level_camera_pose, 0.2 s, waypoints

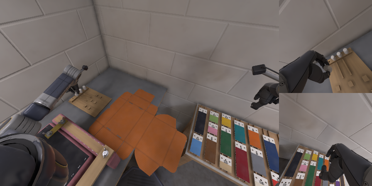R 481 356 261, 0 100 0, 71 0 70, 18, tips 17 24 106, 17 70 107, 6 44 74, -10 40 66, -21 39 60. L -445 540 493, 0 100 0, 92 0 -40, 14, tips 14 -32 124, 24 -62 126, 6 -59 124, -10 -43 56, -22 -42 51. Base. Camera 659, 0 75 67, 100 0 0
R620589315500600500571500570018t500500500i500500500m500500500r500500500l500500500 L389635373500600500592500460014t500500500i500500500m500500500r500500500l500500500 B500500500

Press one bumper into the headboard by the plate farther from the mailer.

R628589309500600500581500558018t501500500m499500500 L396630372500600500585499447001t502484495i498510497m500506497r500499500l501500500
